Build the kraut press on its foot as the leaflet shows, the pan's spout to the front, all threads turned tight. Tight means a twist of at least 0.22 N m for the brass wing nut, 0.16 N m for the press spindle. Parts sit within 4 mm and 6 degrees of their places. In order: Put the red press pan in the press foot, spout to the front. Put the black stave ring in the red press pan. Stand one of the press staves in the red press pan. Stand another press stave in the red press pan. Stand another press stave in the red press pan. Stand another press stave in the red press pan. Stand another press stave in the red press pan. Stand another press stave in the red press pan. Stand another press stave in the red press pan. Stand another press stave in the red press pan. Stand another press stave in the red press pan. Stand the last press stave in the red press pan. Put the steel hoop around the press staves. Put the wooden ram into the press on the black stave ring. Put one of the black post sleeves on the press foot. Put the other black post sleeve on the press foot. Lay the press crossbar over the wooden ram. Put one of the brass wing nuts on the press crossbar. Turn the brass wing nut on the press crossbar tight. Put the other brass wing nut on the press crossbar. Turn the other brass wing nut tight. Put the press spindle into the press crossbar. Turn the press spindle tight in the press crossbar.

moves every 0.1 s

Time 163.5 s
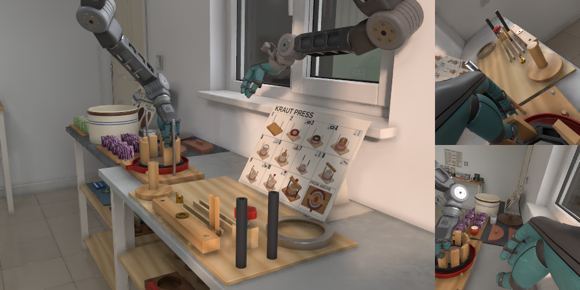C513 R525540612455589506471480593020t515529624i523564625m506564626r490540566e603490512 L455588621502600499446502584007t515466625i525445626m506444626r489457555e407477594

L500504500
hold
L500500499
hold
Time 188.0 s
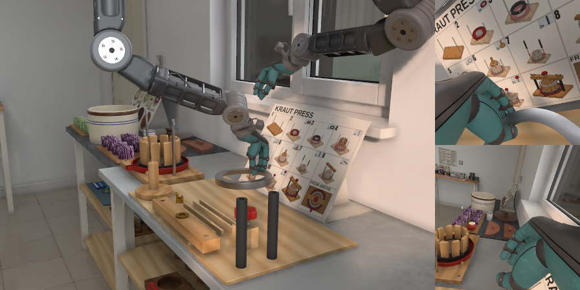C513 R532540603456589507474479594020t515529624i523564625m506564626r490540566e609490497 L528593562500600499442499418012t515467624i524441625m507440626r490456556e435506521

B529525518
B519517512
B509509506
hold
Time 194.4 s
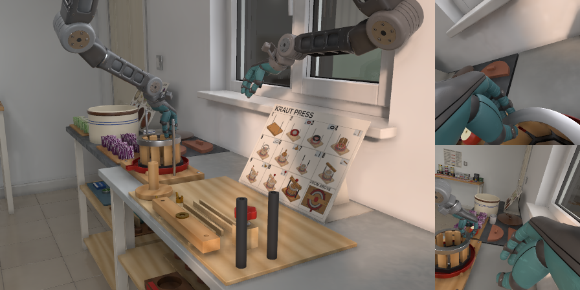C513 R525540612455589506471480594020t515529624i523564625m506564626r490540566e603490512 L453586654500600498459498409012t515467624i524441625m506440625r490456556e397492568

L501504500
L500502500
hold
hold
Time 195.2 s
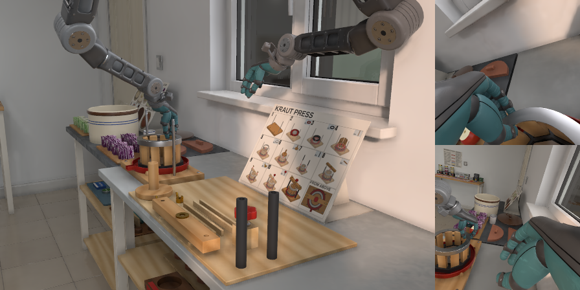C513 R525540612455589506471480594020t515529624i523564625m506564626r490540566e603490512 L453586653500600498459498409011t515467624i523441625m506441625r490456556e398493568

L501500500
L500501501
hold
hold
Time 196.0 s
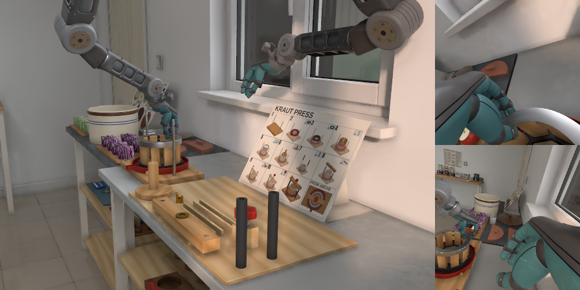C513 R525540612455589506471480594020t515529624i523564625m506564626r490540566e603490512 L453586653500600498459498409015t515469625i524440626m507439625r490456556e398493568

L500501500t500504500i500495500m500495500
Lt500508500i500490500m500490500r500502504
Lt500505500i500493500m500493500r500503506
Lr500503507
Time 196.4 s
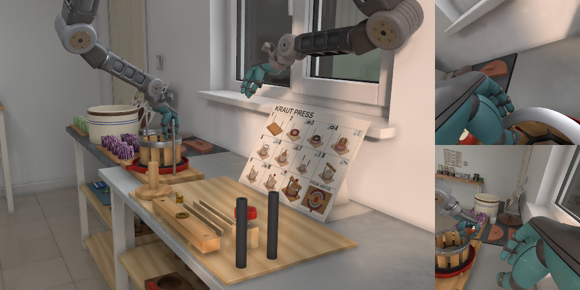C513 R525540612455589506471480594020t515529624i523564625m506564626r490540566e603490512 L453586653500600498459498409030t515476624i524431625m507431625r490459561e398493568

Lr500501505
Lr500500504
L500499500
L500492500
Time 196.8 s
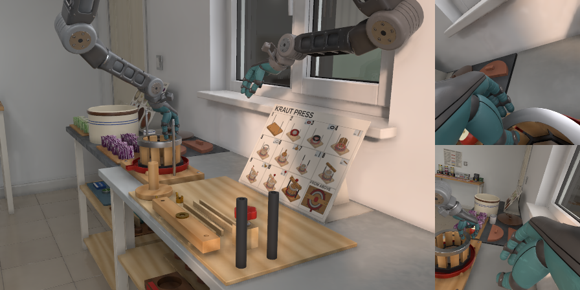C513 R525540612455589506471480594020t515529624i523564625m506564626r490540566e603490512 L454586653500600498459498409030t515476624i524431625m507430625r490460565e398493568

L499484499
L497478494500501500500
L495478485500502500500t500506500i500494500m500494500
L489486470500504500500t500510500i500490500m500490500e470489483
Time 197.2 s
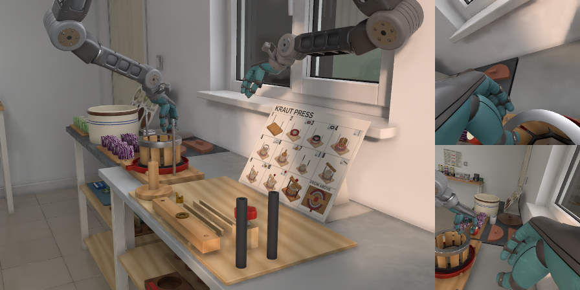C513 R525540612455589506471480594020t515529624i523564625m506564626r490540566e603490512 L452577649499600498457498410037t515479624i524427625m507427625r490460566e392491565

L485496457500506500500e467487477
L483502449500507500500e467486472
L484502446500507499500
L487502445500507499500
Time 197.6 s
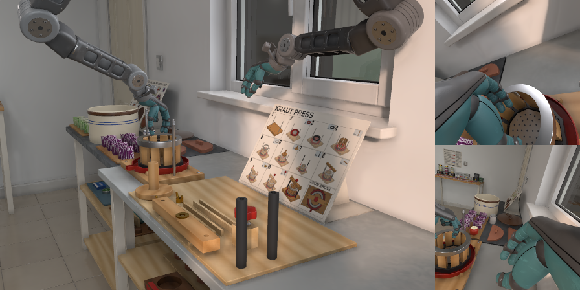C513 R525540612455589506471480594020t515529624i523564625m506564626r490540566e603490512 L445577627500600499449499414050t515485624i524421625m507420625r490460566e378485554

L489502444500507500500
L494502443500508500500
L497502443500508500500
L501503444500507500500
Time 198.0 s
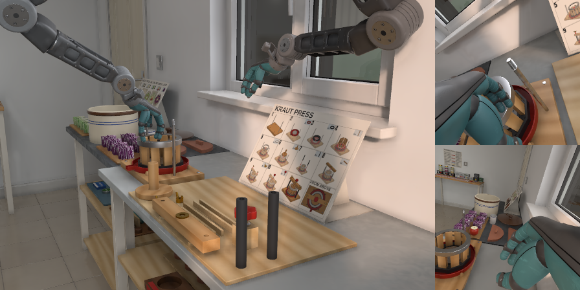C513 R525540612455589506471480594020t515529624i523564625m506564626r490540566e603490512 L443578603500600500440499420050t515486624i524421625m507420625r490460566e370479541

L505503444500507500500
L509503443500507500500
L511503444500507500500
L511504449500506500500
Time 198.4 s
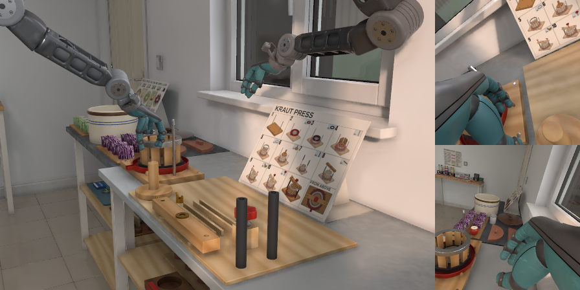C513 R525540612455589506471480594020t515529624i523564625m506564626r490540566e603490512 L447579580500600500432500427050t515486624i524421625m507420625r490460566e369477527

L511504457500506500500
L507508472
L504511486500502500500
L501508495
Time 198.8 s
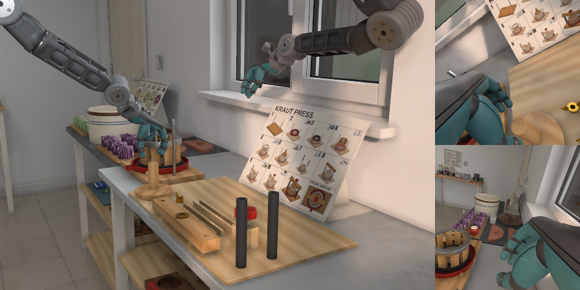C513 R525540612455589506471480594020t515529624i523564625m506564626r490540566e603490512 L450582569500600500428500430050t515486624i524421625m507420625r490460566e371477518

hold
hold
hold
L500505501
L501510501500499500500
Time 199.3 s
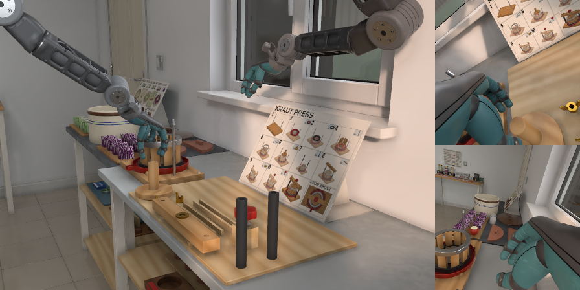C513 R525540612455589506471480594020t515529624i523564625m506564626r490540566e603490512 L450583569500600500428500430050t515486624i524421625m507420625r490460566e372478518

L501517501
L501521501t500494500i500505500m500505500
L500519501
L501513500t500494500i500505500m500505500
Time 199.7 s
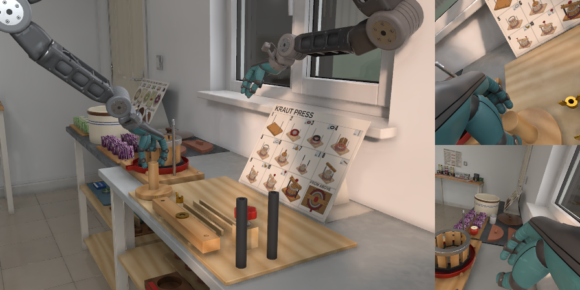C513 R525540612455589506471480594020t515529624i523564625m506564626r490540566e603490512 L450591570500600500429500430042t515481624i524424625m507424625r490460566e376482518

L500507499t500496500i500505500m500505500
Lt500496500i500505500m500505500
Lt500496500i500505500m500505500
Lt500496500i500505500m500505500
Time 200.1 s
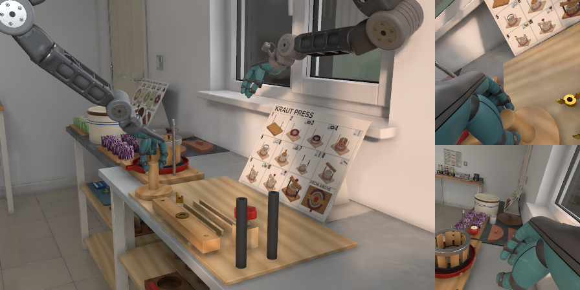C513 R525540612455589506471480594020t515529624i523564625m506564626r490540566e603490512 L450592570500600500429500430031t515476624i524430625m507430625r490460566e377483518

Lt500496500i500505500m500505500
Lt500500499i500506500m500505500
Lt500496499i500502499m500502499
Lt501488497i499505498m499504498r500500498
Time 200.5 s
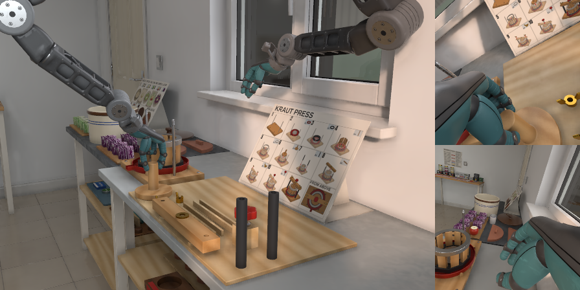C513 R525540612455589506471480594020t515529624i523564625m506564626r490540566e603490512 L450592570500600500429500430027t515476624i524434626m507434626r490460566e377483518

Lt502479495i499507498m499507497r500500497
Lt502479494i498509498m499508497r500500497
Li498510497m500509496r500500497
Lr500500497
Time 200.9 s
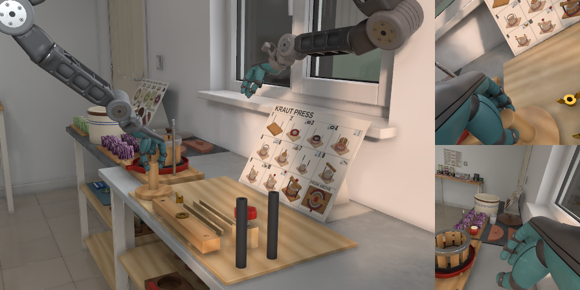C513 R525540612455589506471480594020t515529624i523564625m506564626r490540566e603490512 L450592570500600500429500430024t515473624i523434626m506434625r490460562e377483518

L500498500i499511497r500500497
L500491501m500509497r500499497
L498482503
L494472513r500499498
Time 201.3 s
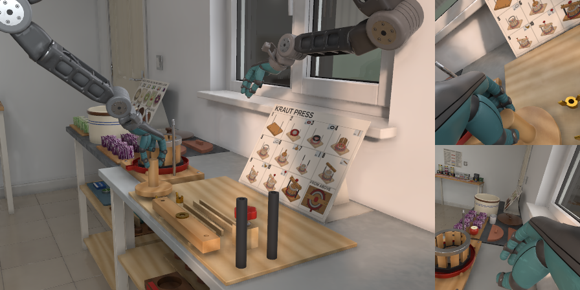C513 R525540612455589506471480594020t515529624i523564625m506564626r490540566e603490512 L450589570500600500429500429024t515473624i524434625m506434625r490459558e375481518

L489464523
L485461534500499499500r500499498e472474534
L484462537
L486462540500499500500
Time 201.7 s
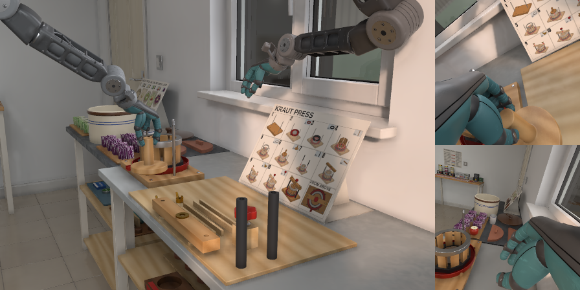C513 R525540612455589506471479594020t515529624i523564625m506564626r490540566e603490512 L444574583500600500430500429024t515473624i524434625m506434625r490458556e364471530

L488462541
L490463543500499500500
L492467545
L497478550500499500500
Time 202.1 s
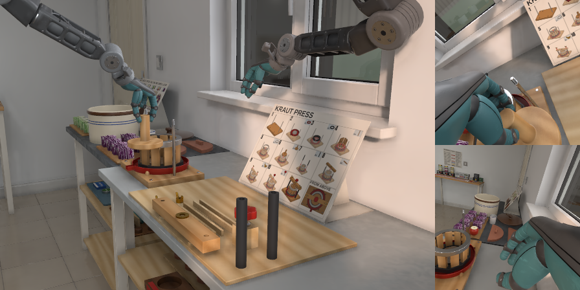C513 R525540612455589506471479594020t515529624i523564625m506564626r490540566e603490512 L440559600500600500430500428024t515473624i524434625m506434625r490458556e358461544

L502489553500498500500
L508495555
L511497554500499500500
L513498551
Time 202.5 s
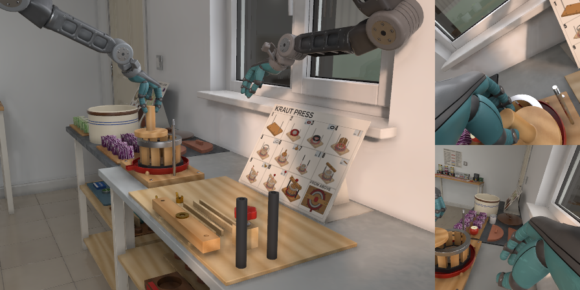C513 R525540612456589506471480594020t515529624i523564625m506564626r490540566e603490512 L442556623500600500432500427024t515473624i524434625m506434625r490458556e363465556

L513500543500499499500
L510505528
L505509513
L501507504
